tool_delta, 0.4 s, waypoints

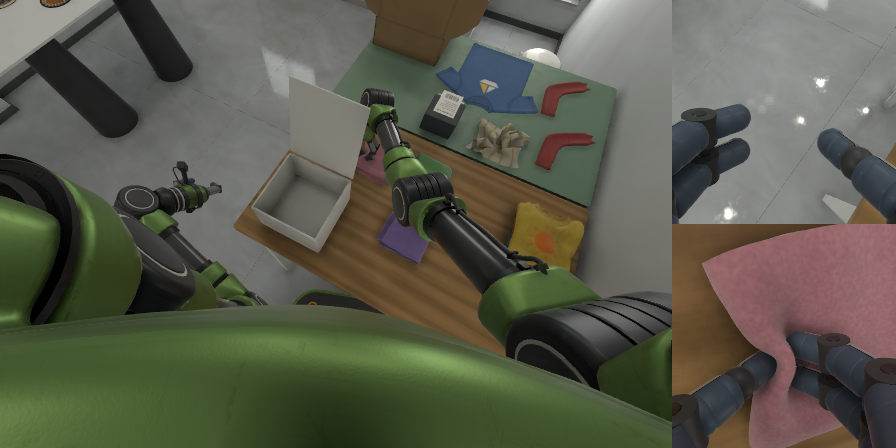R 111 795 571, 26 96 -13, 85 -29 -45, 4, tips 0 -12 146, 12 10 146, -12 9 146. L -395 686 385, -17 73 66, 98 17 7, 40, tips 0 29 146, 12 -28 146, -12 -28 147. Base. Camera 821, 0 93 36, 100 0 0

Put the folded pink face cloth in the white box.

R499522487502500500496t500533479i500474487m500475487 L500500500500500500499t500500500i500500500m500500500 B500500500
